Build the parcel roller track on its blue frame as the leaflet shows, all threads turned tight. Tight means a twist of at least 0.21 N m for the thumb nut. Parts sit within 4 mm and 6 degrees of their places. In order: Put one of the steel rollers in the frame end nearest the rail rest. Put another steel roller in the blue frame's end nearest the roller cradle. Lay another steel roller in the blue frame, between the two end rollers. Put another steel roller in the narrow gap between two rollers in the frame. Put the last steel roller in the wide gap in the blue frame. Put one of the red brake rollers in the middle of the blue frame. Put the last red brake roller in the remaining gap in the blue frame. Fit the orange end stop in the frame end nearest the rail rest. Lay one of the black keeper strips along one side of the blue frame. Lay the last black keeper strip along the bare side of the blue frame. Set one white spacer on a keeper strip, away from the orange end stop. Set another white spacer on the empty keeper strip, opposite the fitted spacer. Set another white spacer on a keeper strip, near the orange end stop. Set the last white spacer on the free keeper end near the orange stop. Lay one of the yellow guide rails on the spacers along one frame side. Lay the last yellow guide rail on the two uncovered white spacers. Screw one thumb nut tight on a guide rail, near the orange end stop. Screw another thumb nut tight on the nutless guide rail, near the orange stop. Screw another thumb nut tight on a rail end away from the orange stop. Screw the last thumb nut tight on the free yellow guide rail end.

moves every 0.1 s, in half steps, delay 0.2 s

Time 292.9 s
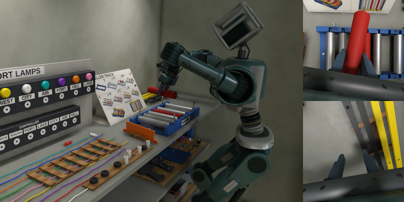C516 R531604753499600500424500565044e597549715 L521594618467590529566500576037e526529530

B486463527
L500498500 B487465526
B488466524
B488468523
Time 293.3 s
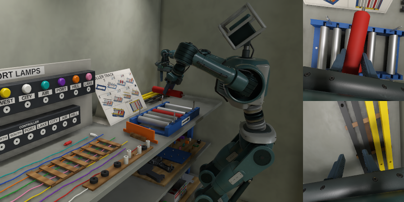C516 R528604759499600500419500559044e596549726 L528594624464590526559500581037e541529536

B489472521
B491476518
B493480515
B494484511
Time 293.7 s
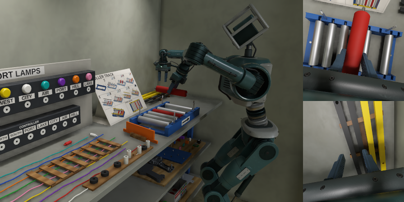C516 R524604764499600500415500553044e595549736 L534594629463590523553500585037e553529542

L500498500 B495489508
B497494504
hold
hold
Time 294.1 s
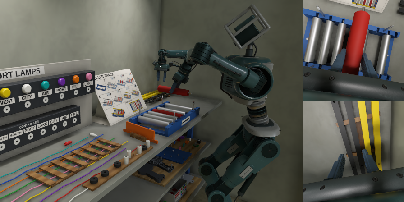C516 R522604766499600500413500550044e594549741 L537594632462590522550500586037e559529546

hold
hold
hold
L509510529
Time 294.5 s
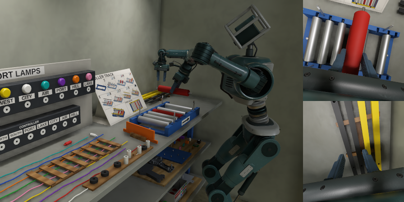C516 R522604766499600500413500550044e594549741 L537594632462590522550500587037e559529546

L517524559
L521534582
L523540589
L524552581
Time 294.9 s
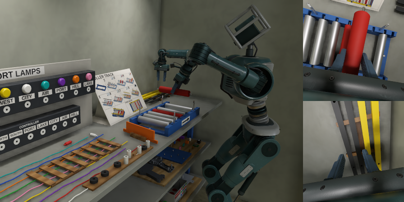C516 R522604766499600500413500550044e594549741 L539598640462590522550500587037e558530553

L520564569e494530581
L512576545e493538559
L507582522e491546537
L502580505501500498500e492544523
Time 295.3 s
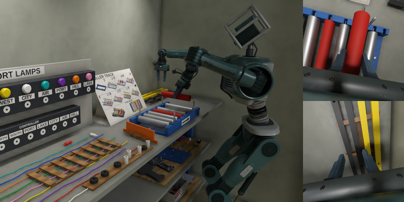C516 R522604766499600500413500550044e594549741 L544610657462590522550500587037e555536572

L502568501e494538517
L500538500e496520505
hold
hold
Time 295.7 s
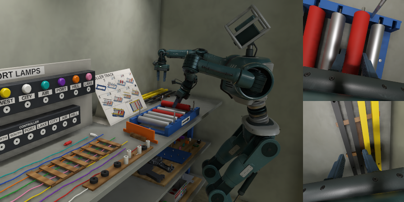C516 R522604766499600500413500550044e594550741 L544626658463590522550500587037e554545578

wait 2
L500500500
L500502500
L501506498
L501510498
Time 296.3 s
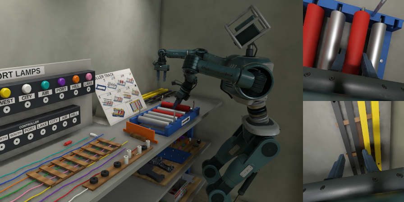C516 R522604766499600500413500550044e594549741 L544626658463590522550500587037e554546579

L500510500
L502510501
L502510501
L500510500
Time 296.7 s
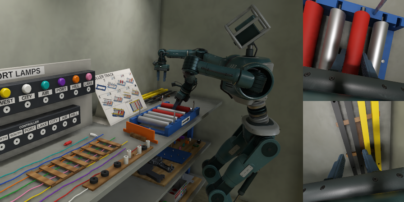C516 R522604766499600500413500550044e594549741 L544629658463590522550500587037e553547579

L500510500
L500510500
L500508500
hold
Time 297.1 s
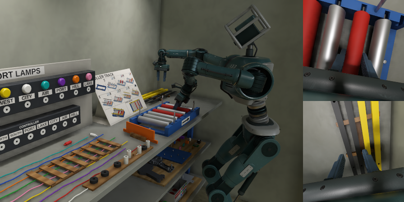C516 R522604766499600500413500550044e594549741 L544631658463590522550500587037e553549580

hold
L501502498500500500510
L501502498500500500507
hold
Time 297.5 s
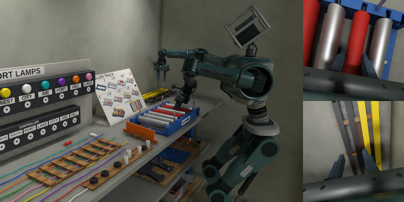C516 R522604766499600500413500550044e594549741 L544632658463590522550500587037e553549580

L500500500
hold
L500476500
L500442500
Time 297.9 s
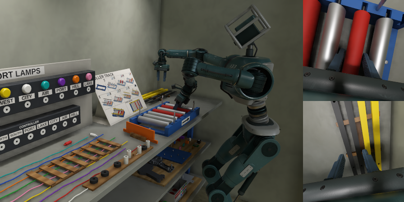C516 R522604766499600500413500550044e594549741 L544632658463590522550500587044e553549580

L498412499
L497398497500500500482e512438479
L489406473499502497500
L478426443497504497500
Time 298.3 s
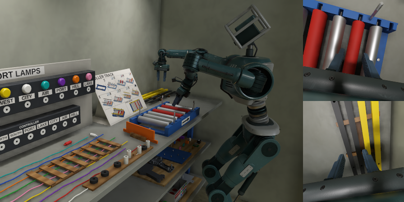C516 R522604766499600500413500550044e594549741 L544618658462590522550500587044e554543577

L465456415496504494500
L459484402496504494500
L456500397496504494500
L457504395496504494500
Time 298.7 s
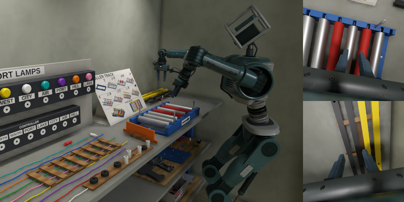C516 R522604766499600500413500550044e594549741 L538605645466591521552500585026e555534563

L457504395494504494500e519510407
L457502395494506494500e525508413
L455502394496506494500e529514415
L457502395496504494500e530516424
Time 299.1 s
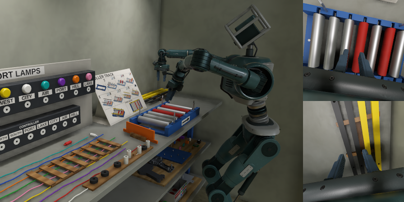C516 R522604766499600500413500550044e594549741 L529605622470594519555500583026e558537542

L457502395494504494500e531516432
L457502395494504494500e530518441
L457502395496506494500e530520445
L457502395496506494500e530516453
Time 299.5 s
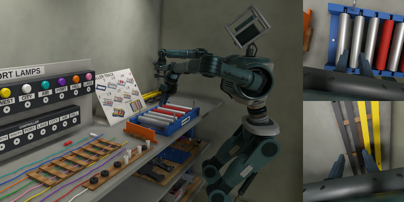C516 R522604766499600500413500550044e594549741 L520606600475595517558500581026e564540525

L457502395496504494500
L456502397496504494500
L458504398496506494500
L459506396496506494500
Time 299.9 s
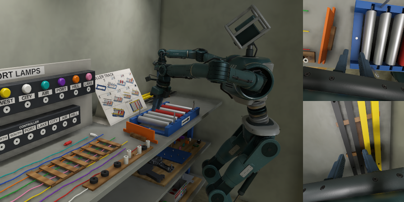C516 R522604766499600500413500550044e594550741 L510606577480597516561500579026e571544514

L465518415495504496500
L475534440
L486532467
L496514488498500499500
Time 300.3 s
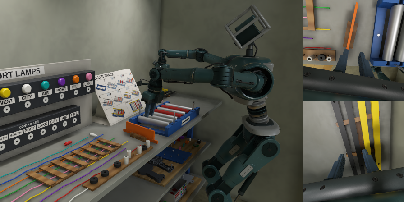C516 R522604766499600500413500550044e594550741 L502609558484598514564499577026e574548510

L498502499
hold
hold
L490518509
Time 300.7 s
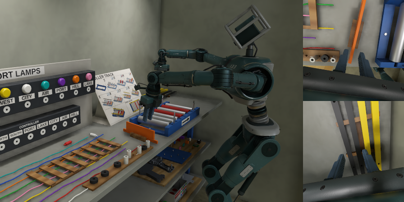C516 R522604766499600500413500550044e594550741 L501612555485598513564500577026e573550510

L475544523e473510527
L468558529e466518535
L472554526e469520533
L475546521e475522529
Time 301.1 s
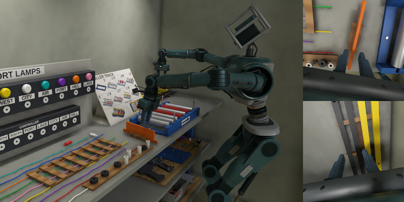C516 R522604766499600500413500550044e594549741 L497618558485598513564500577026e571551512

L477540517e480516527
L484528514e484512520
hold
hold
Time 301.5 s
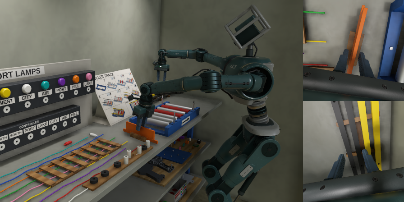C516 R522604766499600500413500550044e594550741 L492628563485598513564500577026e565555519

L500500500502500501474
L500500500
L500500500500500500500
hold
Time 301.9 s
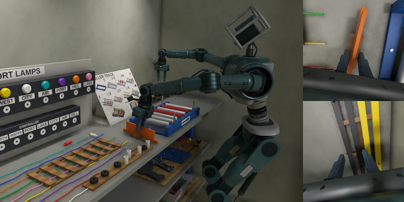C516 R522604766499600500413500550044e594549741 L492628563485598513564499577019e564556520

hold
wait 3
L500466500
L500430500
L502404505
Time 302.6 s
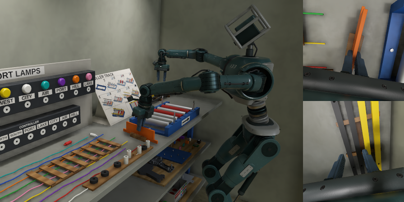C516 R522604766499600500413500550044e594549741 L492628563485598513564499577008e564556520

L507398511
L518404532500498500500
L531420556
L542450577500498500500
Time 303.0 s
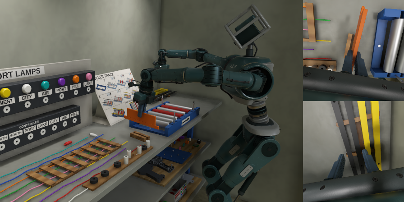C516 R522604766499600500413500550044e594549741 L493608565484598513564500577008e566549519

L548474590501496498500e494470523
L553492596501496498500e489474530
L552498597500496500500e485478535
L552500597500496500500
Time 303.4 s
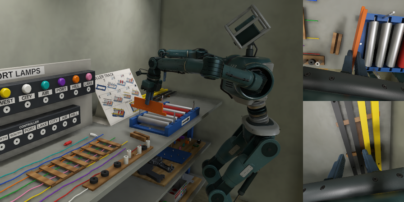C516 R522604766499600500413500550044e594550741 L502598582484598513562500579008e566541522

L554500598500496500500
L555500596500496500500
L553498596500496500500
L552498597502496501500
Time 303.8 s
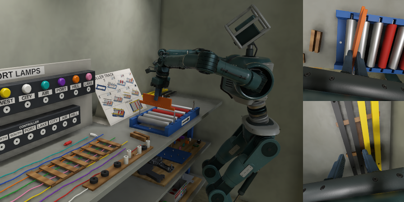C516 R522604766499600500413500550044e594549741 L514599602484598511559500581008e562537531

L552500597502496501500e486480569
L554500598501496498500e487482576
L553498596501496498500e490484579
L553498596500496500500
